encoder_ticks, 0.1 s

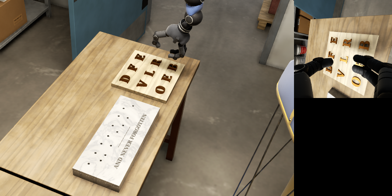R joints 123 72 -147 132 -65 -36 -22, 575 -529 138, 37 -27 -89, -88 19 -42, 51, tips 0 -38 161, 15 36 162, -15 36 162. Torso joints 807. Base. Camera 716 916 1182, -4 -73 -69, -100 -2 8
3452,2870,381,3552,1308,1639,1795,51,0,-38,161,15,36,162,-15,36,162,807,0,0,2048

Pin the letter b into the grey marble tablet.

3406,2945,463,3506,1276,1761,1727,51,0,-37,161,15,36,162,-15,36,162,808,0,0,2048
